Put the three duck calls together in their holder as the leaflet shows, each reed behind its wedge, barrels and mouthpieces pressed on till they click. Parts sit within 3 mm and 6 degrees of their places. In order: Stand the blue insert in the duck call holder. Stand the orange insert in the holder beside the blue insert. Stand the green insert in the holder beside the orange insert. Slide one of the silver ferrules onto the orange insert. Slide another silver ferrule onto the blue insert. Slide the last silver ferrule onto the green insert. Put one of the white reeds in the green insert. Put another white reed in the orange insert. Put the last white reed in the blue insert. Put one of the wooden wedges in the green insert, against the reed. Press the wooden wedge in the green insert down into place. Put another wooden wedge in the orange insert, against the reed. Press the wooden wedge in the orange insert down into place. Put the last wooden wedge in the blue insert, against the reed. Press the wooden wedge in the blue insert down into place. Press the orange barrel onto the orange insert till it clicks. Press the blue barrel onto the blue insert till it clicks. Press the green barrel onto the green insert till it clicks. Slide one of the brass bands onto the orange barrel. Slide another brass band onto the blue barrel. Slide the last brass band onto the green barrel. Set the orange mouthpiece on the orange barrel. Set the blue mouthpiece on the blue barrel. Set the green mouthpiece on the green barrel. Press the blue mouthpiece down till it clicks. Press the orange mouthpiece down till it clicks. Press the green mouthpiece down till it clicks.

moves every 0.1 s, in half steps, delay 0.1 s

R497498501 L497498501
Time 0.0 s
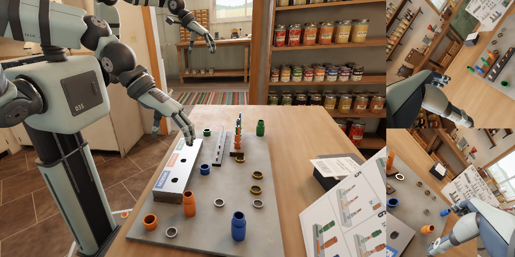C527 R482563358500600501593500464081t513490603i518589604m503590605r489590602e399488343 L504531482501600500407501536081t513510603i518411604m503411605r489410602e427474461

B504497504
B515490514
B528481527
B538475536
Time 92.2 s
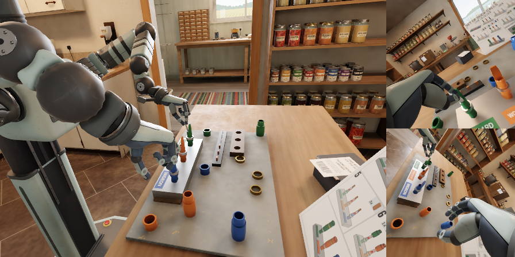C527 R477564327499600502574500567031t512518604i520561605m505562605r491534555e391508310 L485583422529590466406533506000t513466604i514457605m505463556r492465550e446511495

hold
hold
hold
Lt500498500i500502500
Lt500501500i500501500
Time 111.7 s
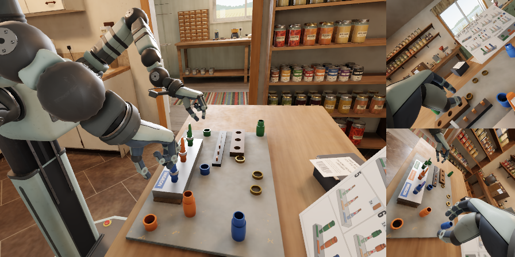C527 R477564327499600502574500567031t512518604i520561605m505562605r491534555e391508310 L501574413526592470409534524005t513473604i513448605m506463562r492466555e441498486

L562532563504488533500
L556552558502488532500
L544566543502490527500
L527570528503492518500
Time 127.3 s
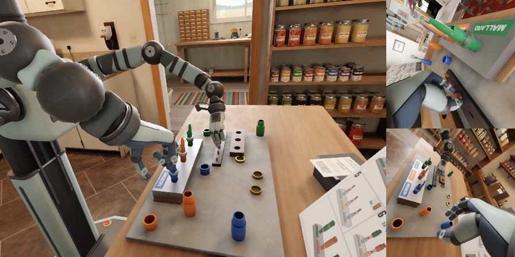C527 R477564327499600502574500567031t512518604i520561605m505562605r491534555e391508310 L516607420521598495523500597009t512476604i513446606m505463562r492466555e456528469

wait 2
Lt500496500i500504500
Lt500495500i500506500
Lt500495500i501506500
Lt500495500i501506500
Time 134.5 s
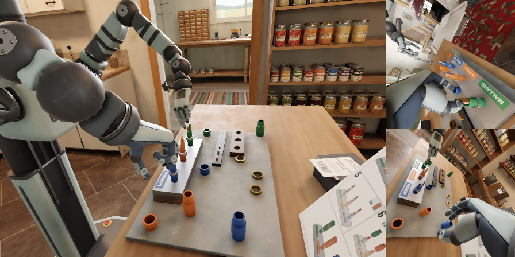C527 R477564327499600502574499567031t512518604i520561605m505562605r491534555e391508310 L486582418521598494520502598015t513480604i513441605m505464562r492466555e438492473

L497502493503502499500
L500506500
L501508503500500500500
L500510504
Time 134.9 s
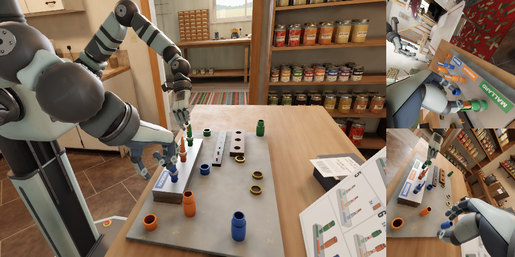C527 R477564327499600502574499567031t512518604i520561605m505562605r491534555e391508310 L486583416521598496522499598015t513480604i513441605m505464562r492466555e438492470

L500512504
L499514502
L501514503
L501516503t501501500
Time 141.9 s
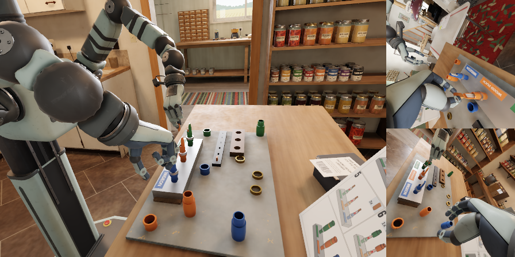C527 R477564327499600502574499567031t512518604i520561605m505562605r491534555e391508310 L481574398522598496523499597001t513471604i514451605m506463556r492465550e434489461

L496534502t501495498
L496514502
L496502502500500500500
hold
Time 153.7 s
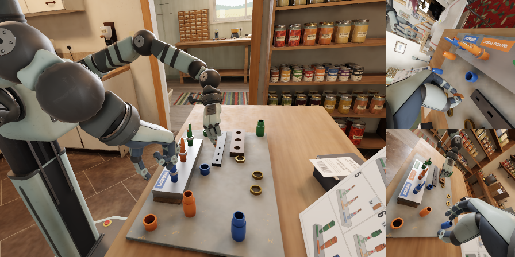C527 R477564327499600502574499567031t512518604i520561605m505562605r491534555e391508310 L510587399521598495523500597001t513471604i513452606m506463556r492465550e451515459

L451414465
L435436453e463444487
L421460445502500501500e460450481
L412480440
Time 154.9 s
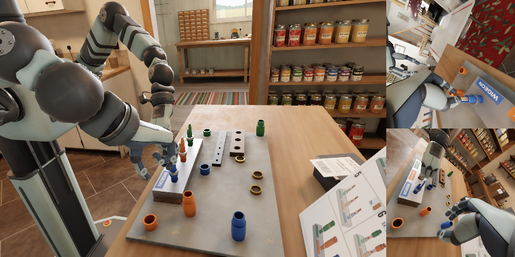C527 R477564327499600502574499567031t512518604i520561605m505562605r491534555e391508310 L475580373521598496523499597001t513471604i513452606m506463556r492465550e434496445

hold
hold
hold
L503500499499496502500
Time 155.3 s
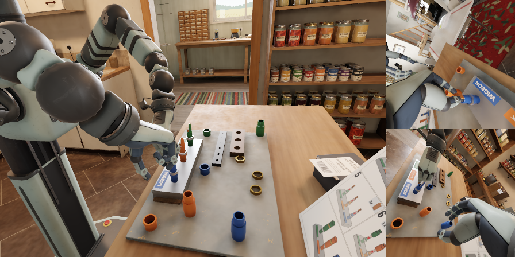C527 R477564327499600502574499567031t512518604i520561605m505562605r491534555e391508310 L474583373521598496523499597001t513471604i513452606m506463556r492465550e435497444

L507500497497492501500
L504502498497494501500
hold
L502502501
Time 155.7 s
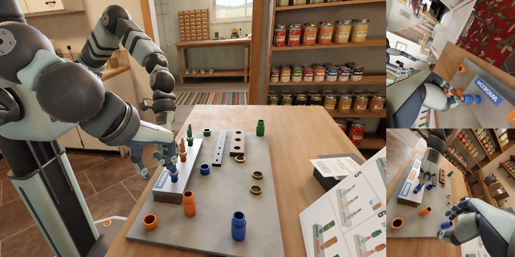C527 R477564327499600502574499567031t512518604i520561605m505562605r491534555e391508310 L475583372520598495519501598001t513471604i513452606m506463556r492465550e435498444

L505502503500500500500
L503504502
L501506503
L499506502
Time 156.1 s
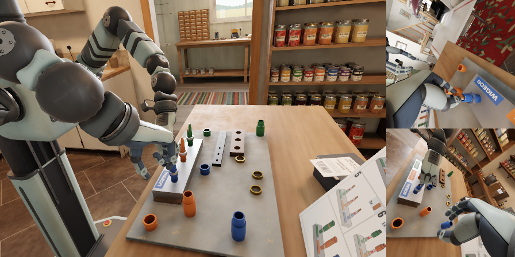C527 R477564327499600502574499567031t512518604i520561605m505562605r491534555e391508310 L476584372520598496519501598001t513471604i513452606m506463556r492465550e436499443

L498504503
L498502503
hold
hold
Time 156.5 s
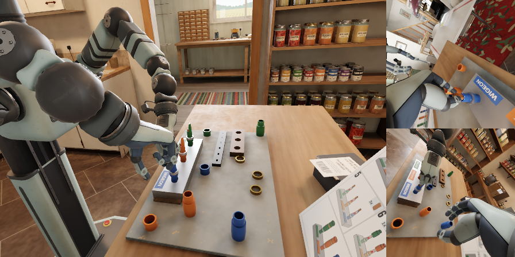C527 R477564327499600502574499567031t512518604i520561605m505562605r491534555e391508310 L476585372520598496519501598001t513471604i513452606m506463556r492465550e436499443

Lt500497499i500503499
Lt500499500i500501500
Lt500501500i500499500
hold
Lt500501500i500499500
Lt500501500i500499500
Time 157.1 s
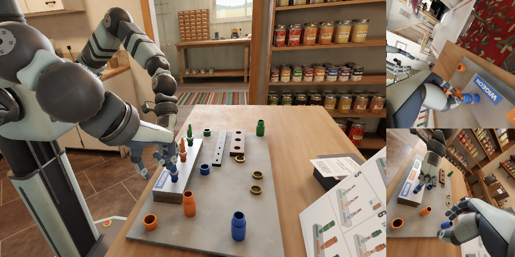C527 R477564327499600502574499567031t512518604i520561605m505562605r491534555e391508310 L476585372520598496519501598004t513473605i513450606m506463556r492465550e436499443

Lt500505500i499494500
Lt500508500i499491500m500500502r500501503
Lt500506500r500501504
Lr500501504
Lm500500502
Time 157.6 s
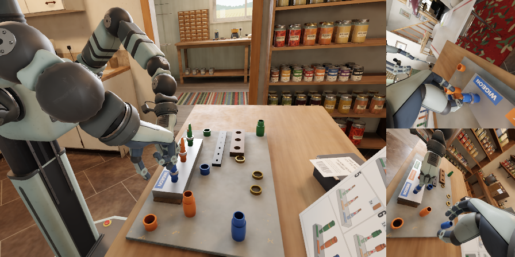C527 R477564327499600502574499567031t512518604i520561605m505562605r491534555e391508310 L476585372520598496519501598014t512479605i512443606m506463558r492466552e436499443

Lr500500502
Lm499500502
Lm499500502
L496496502
L496488502m500500502
L496482502
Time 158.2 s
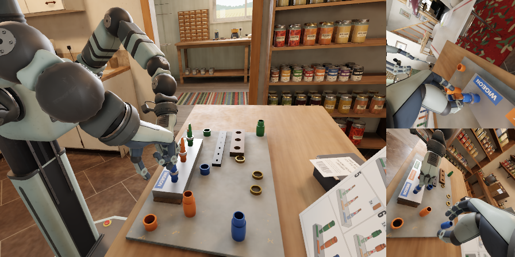C527 R477564327499600502574499567031t512518604i520561605m505562605r491534555e391508310 L476585372520598496519501598016t512480605i512441606m505464561r492466556e436499443

L498480503
L497486498
L493492489501502498500
L492498483501504498500
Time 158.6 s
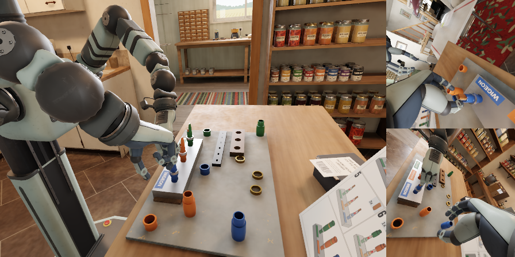C527 R477564327499600502574499567031t512518604i520561605m505562605r491534555e391508310 L476582372520598495519501598016t512480605i512441606m505464562r492466556e435498444

L491498480501504498500
L495500485499502497500
L497502493
L499506502
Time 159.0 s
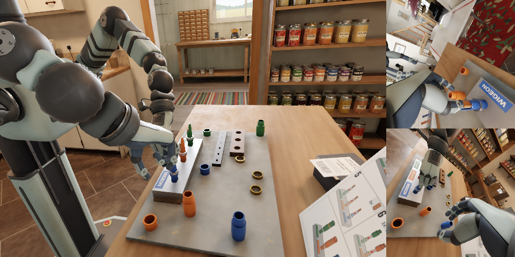C527 R477564327499600502574499567031t512518604i520561605m505562605r491534555e391508310 L475582368521598496521500598016t512480605i512441606m505464562r492466556e434499441

L500508504
L500510504
L501512503
L501514503
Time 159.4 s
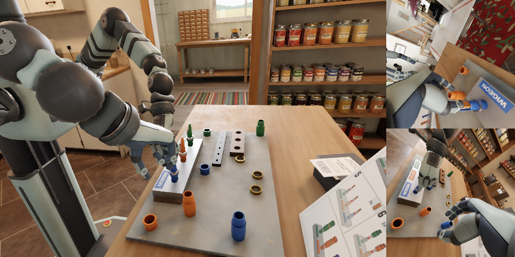C527 R477564327499600502574499567031t512518604i520561605m505562605r491534555e391508310 L475583367522597495521500598016t512480604i512441606m505464562r492466556e435499440

L501514503
L501516503
L500518504
L500520504t502500500
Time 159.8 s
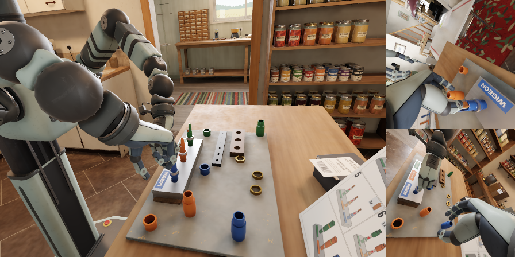C527 R477564327499600502574499567031t512518604i520561605m505562605r491534555e391508310 L475585367522597495521500598016t511480604i512441606m505464562r492466556e435501440

L501520503
L501518503
hold
Lt503500501
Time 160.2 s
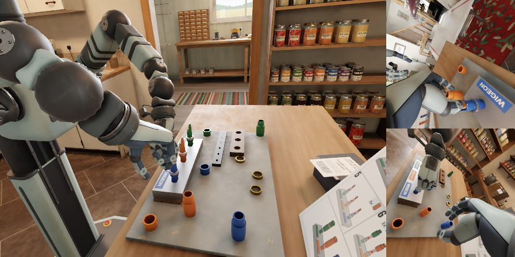C527 R477564327499600502574499567031t512518604i520561605m505562605r491534555e392508311 L475586367522597496521500598016t512480604i512441606m505464562r492466556e436501439

Lt503500501
hold
L500510504t503500501
L500498504
L501480503
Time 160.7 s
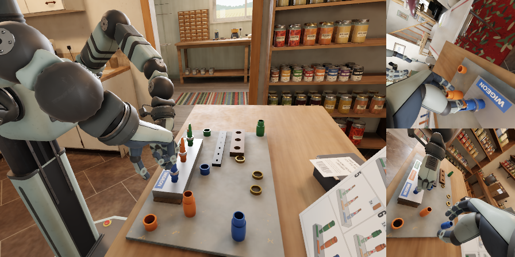C527 R477564327499600502574499567031t512518604i520561605m505562605r491534555e392508311 L475586368522597496521499598015t513479604i512441606m505464562r492466556e436501439

L499458502
L496444502t499500500
L495448504500500500500
L495464504
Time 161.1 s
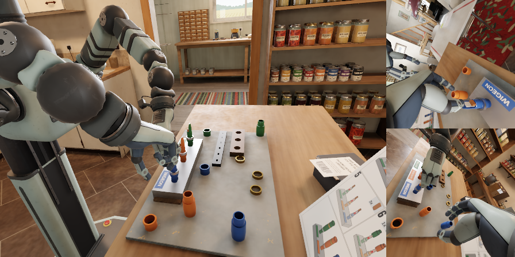C527 R477564327499600502574499567031t512518604i520561605m505562605r491534555e391508310 L476578367522598496521500598015t514480605i512441606m505464562r492466556e434498441

L499482502t499500500
hold
hold
hold
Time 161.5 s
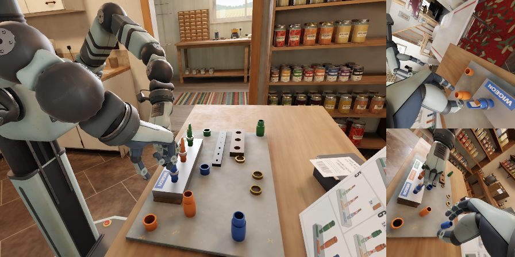C527 R477564327499600502574499567031t512518604i520561605m505562605r491534555e391508310 L476575367522598496521499598015t513480605i512441606m505464562r492466556e433496442

B503500500
B511500500
B522500500
B534500500
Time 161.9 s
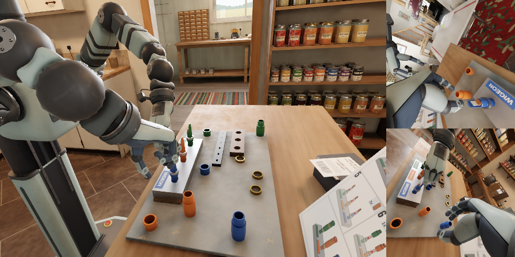C527 R479563326500600502574499567031t512518604i520561605m505562605r491534555e393508310 L477574367522597496521499598015t513480605i512441606m505464562r492466556e434496442

B542500500
B546500500
B546500501
B542500501
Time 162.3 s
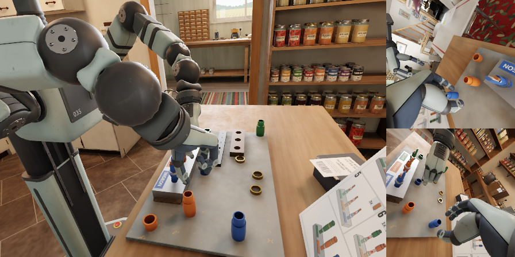C527 R498564322499600502574500567031t512518604i520561605m505562605r491534555e409508307 L496576363521598496521499598015t513480605i512441606m505464562r492466556e451497438

B535500500
B525500500
B513500500
hold
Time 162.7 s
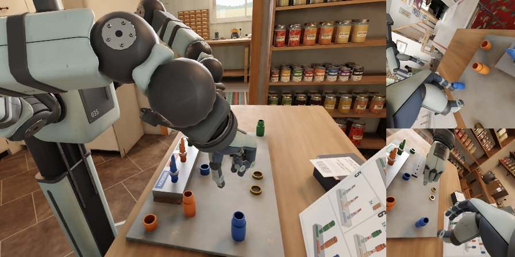C527 R510564319499600502574500567031t512518604i520561605m505562605r491534555e423508303 L508575360521598496521499598015t513480605i512441606m505464562r492466556e464496435

L492496505
hold
hold
hold
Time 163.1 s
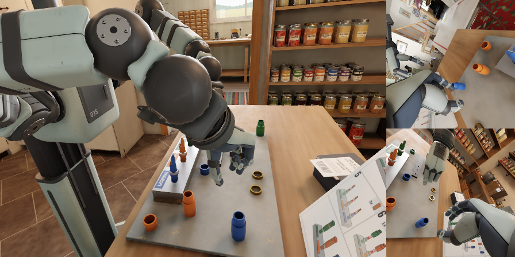C527 R509563320500600502574499567031t512518604i520561605m505562605r491534555e424508303 L507574360522597496521499598015t513480605i512441606m505464562r492466556e465495435

hold
hold
hold
R492496505t500499500i500501500 L495494504
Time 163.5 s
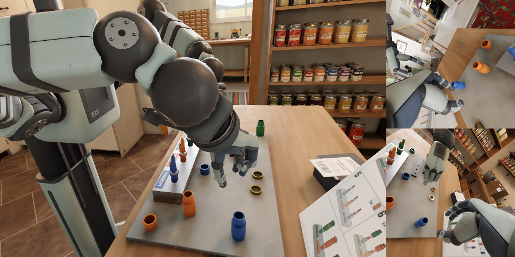C527 R511564319499600502574500567031t512518604i520561605m505562605r491534555e424508303 L509575360522598496521499598015t513480605i512441606m505464562r492466556e466496435

R484490518 L497474512
R471484536500498500500 L500452523
R454482556498492499500 L499440551499494502500
R440490571498486499500 L497440578500488504500
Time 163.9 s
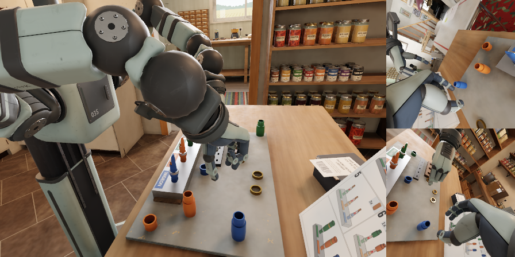C527 R507562324499600502574499568032t512517604i520562605m505562605r491534555e422507302 L509569363522598496521499598015t513480605i512441606m505464562r492466556e464493437

R434504577498482499500 L496452598500484504500
R436522576500480500500 L500466605500482507500
R448548562500480500500 L501480606500480507500
R461572549500480500500 L501486606500478507500
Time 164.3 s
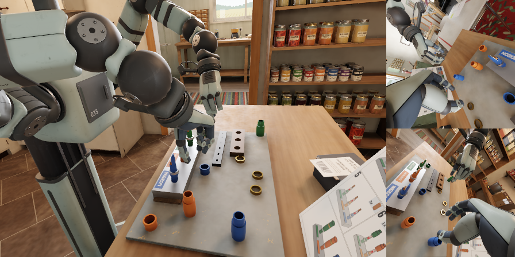C527 R494564340500600501564499577033t512517604i520562605m505562605r491534555e414507299 L508560383518598498509501600015t513480605i512441606m505464562r492466556e459483451

R473586533500480500500 L501490606499476509500
R481588524498482499500e521534492 L499492609499476509500
R489582514498486499500e523534493 L499496609499476509500
R492570509500490500500 L499496609500476507500
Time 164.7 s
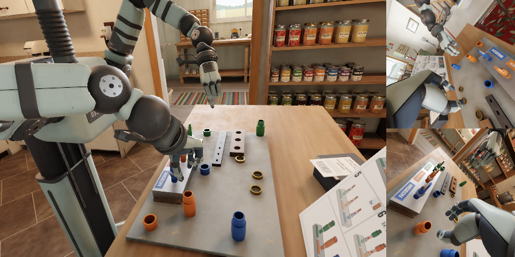C527 R489582346500600500553500584033t512517604i520562605m505562605r491534555e416513297 L508558405512599499492502600015t513480605i512441606m505464562r492466556e453478465

R495556504 L498498611500478507500
R499538502 L499500609500478507500
R499520502 L500500608499478509500
L499502609500478507500
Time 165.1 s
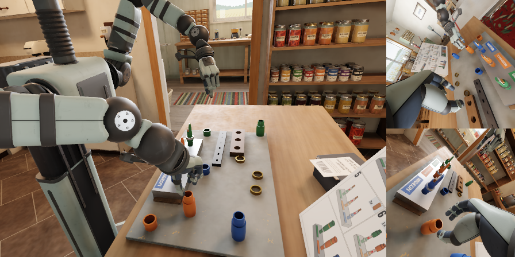C527 R488593346500600501551500586033t512517604i520562605m505562605r491534556e419518296 L508558428507600500475501597015t513480605i512441606m505464562r492466556e447476478

L497502608500482507500
L498504604500484507500e482502529
L500506593e490500508
L500508577502496501500e498500499
